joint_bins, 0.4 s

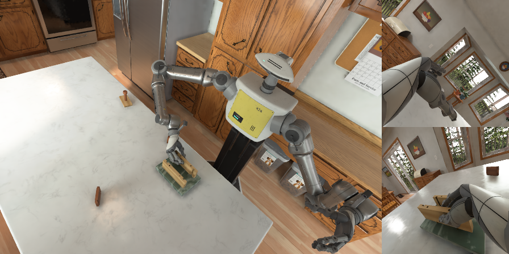R joints 44 73 -67 121 -135 8 -90, 475 -102 1008, -10 82 -56, 98 16 6, 12, tips 17 39 135, 27 69 136, 7 66 135, -11 63 131. L joints 4 47 46 135 77 -63 87, 502 456 1361, 56 -83 -4, -83 -55 -6, 104, tips 9 10 133, 25 -112 135, 7 -113 135, -11 -113 131. Torso joints 809. Base. Camera 1009 246 1959, -57 -38 -73, -69 70 18

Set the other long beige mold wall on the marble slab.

123 125 128 123 124 124 126 0 128 128 128 128 128 128 128 128 128 128 128 128 128 128 128 128 128 128 128 255 128 128 128 128 128 128 128 128 128 128 128 128 128 128 128 128
